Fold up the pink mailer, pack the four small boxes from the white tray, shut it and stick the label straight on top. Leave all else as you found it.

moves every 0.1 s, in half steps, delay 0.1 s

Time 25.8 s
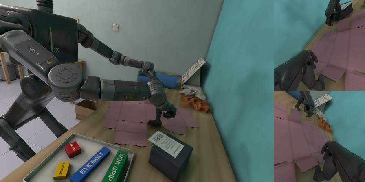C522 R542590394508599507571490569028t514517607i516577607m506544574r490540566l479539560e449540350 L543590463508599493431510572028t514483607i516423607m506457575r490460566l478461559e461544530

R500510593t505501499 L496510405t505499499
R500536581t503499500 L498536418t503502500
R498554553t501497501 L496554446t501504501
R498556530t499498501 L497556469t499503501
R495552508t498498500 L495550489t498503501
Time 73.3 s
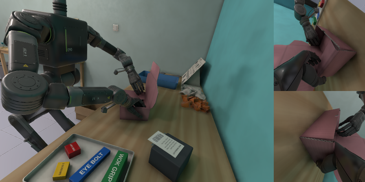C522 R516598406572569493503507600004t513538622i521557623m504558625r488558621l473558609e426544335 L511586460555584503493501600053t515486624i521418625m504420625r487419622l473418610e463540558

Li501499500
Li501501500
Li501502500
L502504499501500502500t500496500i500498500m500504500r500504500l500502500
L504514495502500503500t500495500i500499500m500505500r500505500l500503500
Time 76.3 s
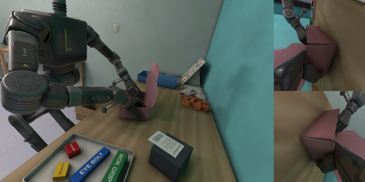C522 R516598406572569493503507600004t513538622i521557623m504558625r488558621l473558609e427544335 L512597463571570496499507600020t513466623i521430625m504434626r488436622l472434610e452550560

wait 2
L504524502507496496500
L504526502510492496500
L503526501511490495500
L504526502513488494500
L504528502514488496500
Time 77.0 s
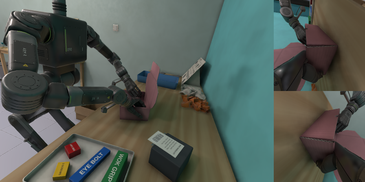C522 R516598406572569493503507600004t513538622i521557623m504558625r488558621l473558609e427544336 L511597462571570500496504600020t513467623i520430625m503433626r487436622l472434610e452551559

L504528502514488496500
hold
hold
hold
L506528506508494502500
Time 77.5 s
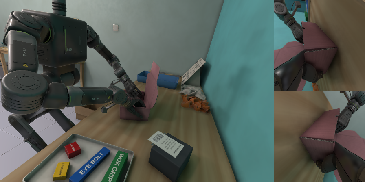C522 R516598406572569493503507600004t513538622i521557623m504558625r488558621l473558609e427544336 L511597462573568508491499600020t512467623i520430625m503434626r487436622l472434610e452555556

L505530504513490501500
L505532504513490501500
hold
hold
hold
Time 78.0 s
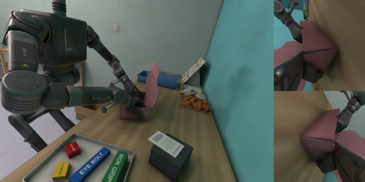C522 R516598406572569493503507600004t513538622i521557623m504558625r488558621l473558609e427544336 L511598462573567512488496599021t512468624i520430625m503434625r487436622l472434610e452556554

L507520507500500512500
L508508509494506520500
L509498511490510525500
L508492509488512522500
L507498507487510506500
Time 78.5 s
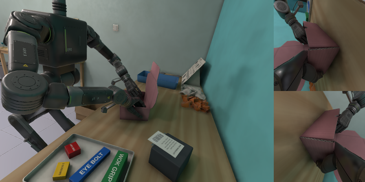C522 R516598406572569493503507600004t513538622i521557623m504558625r488558621l473558609e427544335 L511597462567574506493499600020t513467623i520430625m503434626r488436622l472434610e454551557

L503508505489510490500t502488495i500507498m501508497r500502499
L499516503494506483500t501486495i500509498m501511497r500503499l500502500
L499522503498502485500
L501528502500500488500
L501534502504500491500
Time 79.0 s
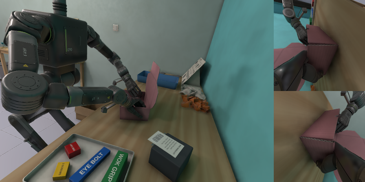C522 R516598406572569493503507600004t513538622i521557623m504558625r488558621l473558609e426544335 L512597463570571495499507600019t513466623i521430625m504434626r487436622l472435610e451550560

L500534504505500492500t503485496m500509497
hold
hold
L503534505
hold
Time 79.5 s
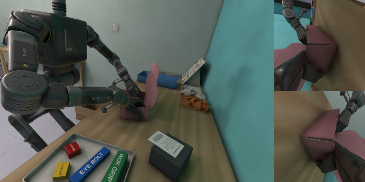C522 R516598406572569493503507600004t513538622i521557623m504558625r488558621l473558609e427544336 L511597463571571495499507600019t513467623i521431625m503434627r487437621l472436610e451551560

L503534505505498492500
L502534503509494492500
L504534502511492491500
L504534502513490491500
L504532502515488493500
L504532502516486495500
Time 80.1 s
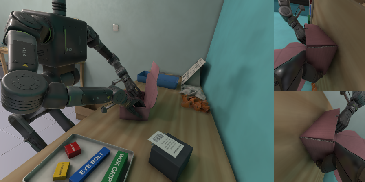C522 R516598406572569493503507600004t513538622i521557623m504558625r488558621l473558609e427544336 L511597462572570501495503600019t513467623i520431625m503434626r487437621l472436610e451553558

L505532504512488497500
hold
L504530507506496498500
hold
hold
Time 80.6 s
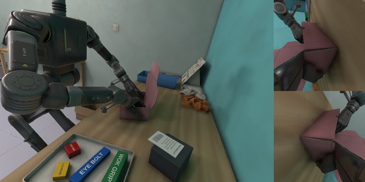C522 R516598406572569493503507600004t513538622i521557623m504558625r488558621l473558609e427544336 L511598462573568508490499600020t512468624i520432624m503435626r487438621l472436610e450556555

L506532506508494502500
L506532506513490501500
hold
L506532506
L505532508507494503500
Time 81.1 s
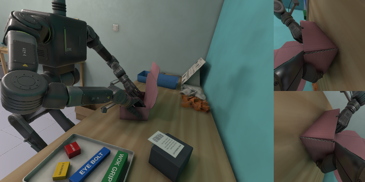C522 R516598406572569493503507600004t513538622i521557623m504558625r488558621l473558609e427544336 L511598462573567511488496599020t512468624i520432624m503435626r487438621l472436610e451558554

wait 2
L507522507502500511500
L508510509496506519500
L509498511492510524500
L508492509488510522500
L507498507488510508500
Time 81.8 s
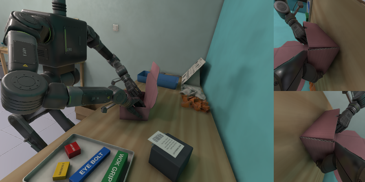C522 R516598406572569493503507600004t513538622i521557623m504558625r488558621l473558609e427544335 L511597462567574505493499600019t513467624i521432625m503435626r487438621l472436610e453553556

L503508505489510490500
L502518503494506483500
L501524502498502485500
L501530502500500488500t501487495m501509496r500503499
L501536502502500489500t503485495m501508497r500502500
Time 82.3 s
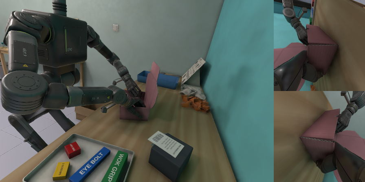C522 R516598406572569493503507600004t513538622i521557623m504558625r488558621l473558609e426544335 L512597463570571496499507600017t514466624i521432625m503435626r487437621l472436610e450552560

L502538503
hold
hold
L502538503506496491500i500505499r500502499
L502536503511494491500
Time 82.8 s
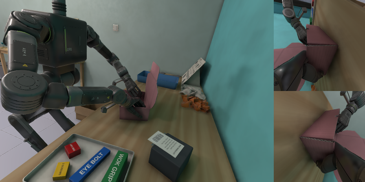C522 R516598406572569493503507600004t513538622i521557623m504558625r488558621l473558609e427544336 L511597463570571496499507600018t513467623i521433625m504435626r487438622l472436610e450552559

L504536502512490490500
L504534502513490491500
L504534502515488493500e486534478
L504534502515488493500e489530479
hold
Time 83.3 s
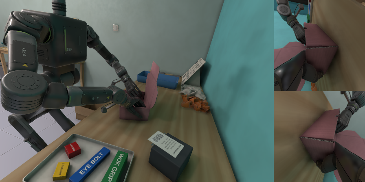C522 R516598406572569493503507600004t513538622i521557623m504558625r488558621l473558609e427544336 L511598462571570504494501600018t513466623i521432625m504435626r487438621l472436610e450555557

hold
L503532505506496498500
hold
hold
hold
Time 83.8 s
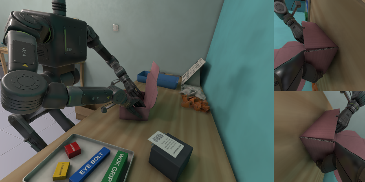C522 R516598406572569493503507600004t513538622i521557623m504558625r488558621l473558609e427544336 L511598462572569508491498600018t512467624i521433624m503436626r487438621l472436610e450557555

L505532504509494499500
L505534504512490500500
L505534504512490500500
hold
hold
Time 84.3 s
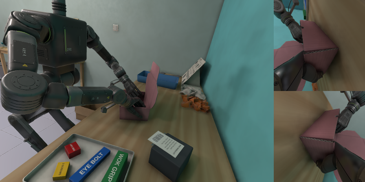C522 R516598406572569493503507600004t513538622i521557623m504558625r488558621l473558609e427544336 L511598462572568512488496599018t512467624i521433624m503436625r487439621l472436610e450559553

hold
L504532507
L504526507503498505500
L505516508497502514500
L508504509491508520500
L508494509489510524500
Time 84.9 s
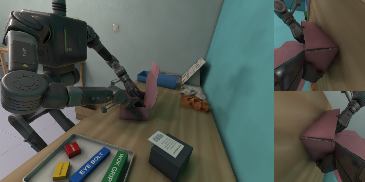C522 R516598406572569493503507600004t513538622i521557623m504558625r488558621l473558609e427544336 L511598462569571509490498599018t512467624i521433625m503436625r487439621l472436610e451557554

L507494507488512515500
L504502507489510498500
L502512503490508485500t502485495i499508498m501509497l500501500
L501520502495504484500
L501526502499502487500
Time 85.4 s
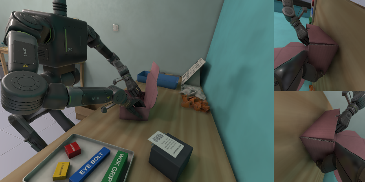C522 R516598406572569493503507600004t513538622i521557623m504558625r488558621l473558609e426544335 L512597463568573496499506600016t514465623i521433625m504435626r487438621l472436610e451552559

L501534502502500489500
L501538502502500489500
hold
hold
hold
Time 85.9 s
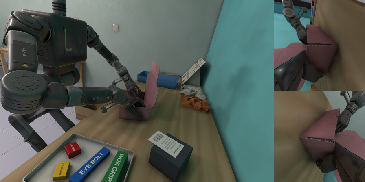C522 R516598406572569493503507600004t513538622i521557623m504558625r488558621l473558609e427544335 L511597463570571496499507600016t514466624i520434624m505436626r487438621l472437610e449553559

L502536503507498488500
L502536503510494489500
L503536501512490490500
L503536501512488490500
L504534502513488491500
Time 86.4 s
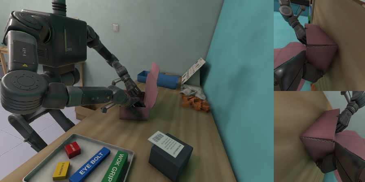C522 R516598406572569493503507600004t513538622i521557623m504558625r488558621l473558609e427544335 L511598463570571501495503600016t513466623i520434624m504436626r487439621l472437610e449555558

L504532502513488491500
hold
Li501505499
hold
hold
L505532504511494498500
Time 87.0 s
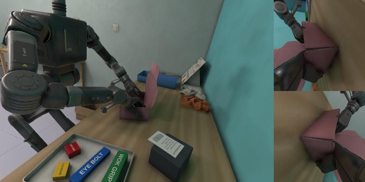C522 R516598406572569493503507600004t513538622i521557623m504558625r488558621l473558609e427544336 L511598462572569508491499600017t513467624i521434624m504436625r487439621l472437610e448559555

L504534502513490499500
hold
hold
hold
L506516506503498512500t505480493i500507499m500508498r501501500
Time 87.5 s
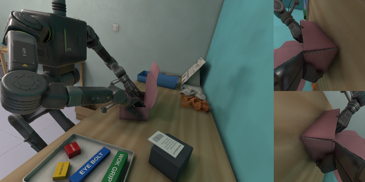C522 R516598406572569493503507600004t513538622i521557623m504558625r488558621l473558609e427544336 L511598462572568512488496599017t512467624i521434624m504437625r487439621l472437610e448560553

L508500505500502522500t506471488i500511497m500510497r501502500
L509494504491506527500t506471487i500512496m501511496
L509492504486512526500t505471487i500512496r500503499l500501500
L507492503480514520500r500503499
L504492500478516514500
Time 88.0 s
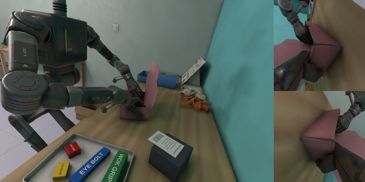C522 R516598406572569493503507600004t513538622i521557623m504558625r488558621l473558609e426544335 L512597463560580503494500600009t514463622i521438623m505439624r488440621l472437610e453554556

L503496498481512507500t503476489i499507498r500503499
L502496496486508504500t503476489m500508497r500504499l500501500
Lm500508498
L501496494496502500500t503476489i500506498l500502500
Lm500509497r501505498
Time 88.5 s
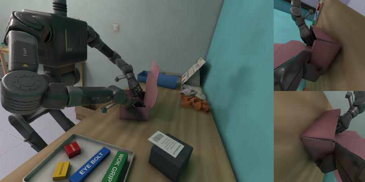C522 R516598406572569493503507600004t513538622i521557623m504558625r488558621l473558609e426544335 L512597464556582491501511599004t514460622i520441623m505441625r487440621l472438610e453548561

Ll501502499
L503498493
L500500493501498494500
L500502493504496483500t502476489
L497506492507494474500
L497512492508494471500
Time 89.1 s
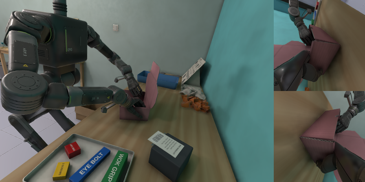C522 R516598406572569493503507600004t513538622i521557623m504558625r488558621l473558609e426544335 L512597464561579493500509600004t514460622i521441623m504441625r488441621l472439609e452549561

L497516492510492475500
L497522492511492481500i500505499
L499528491514490484500t504475488i500506498m500508496r500502500
L500530493515488486500
L500530493514488489500
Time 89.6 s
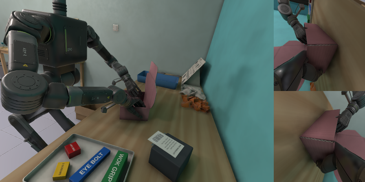C522 R516598406572569493503507600004t513538622i521557623m504558625r488558621l473558609e426544335 L512597464570572503494501600004t514461622i521442623m504442625r488441621l473440609e447557557

Lr500503499
hold
Lr500503499
hold
L501526497503500493500t504480492i500504498m500506497
L501516497498502501500t501493498i500501500m500502499r500501500
L499506498496506509500t500501500i500499500m500499500r500499500l500499500
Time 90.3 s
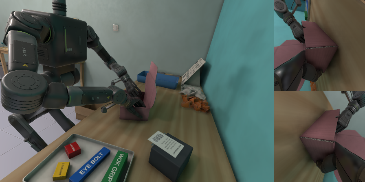C522 R516598406572569493503507600004t513538622i521557623m504558625r488558621l473558609e427544335 L512598463570571509490498599004t513461622i521442623m504442625r487441621l473440609e447560554

L500496500493508514500t501501500i500499500r500498500l500498500
L502486499491510515500t502501499i500498500m500498500r500497500l500497500
L502486499492506510500t502501499i500497500m500497500r500497500l500497500
L499484498496504505500t501506500i500493501m500492500r500493500l500493500
L483458499499500510500t501515501i500485502m500487500r500490500l500489501
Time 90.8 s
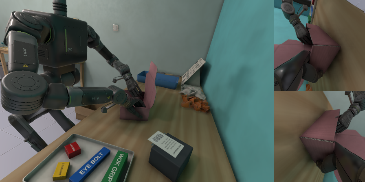C522 R516598406572569493503507600004t513538622i521557623m504558625r488558621l473558609e426544335 L511596463562578501496502600011t513465623i521440623m504439625r487438621l473437609e450554557

L468422502499500517500t502520501i500480502m500487500r500484500l499483500
L459404507496494524500t501520501i500478501m500485500r500488501l500482500
L463414516494488528500t501518501i500480501m500484500r500483500l500484499
L474440526491482530500t500517500i500482500m500482500r500483500l501487498
L487464535489476531500t500518500i500483499m500480500r500481500l500488496
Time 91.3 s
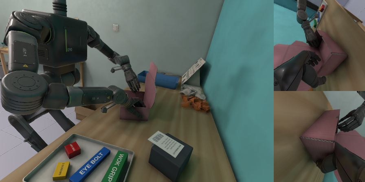C522 R516598406572569493503507600004t513538622i521557623m504558625r488558621l473558609e426544335 L503581464551586500492504600060t515490624i521412625m504418625r487419622l473414609e453547561

L497482540489472531500t501516499m500481500r500484500l500488495
L500488540488472529500t501511499l499490495
L500490540487472527500r500492499l499494497
L500490540487472527500l499497498
L499490539488472529500
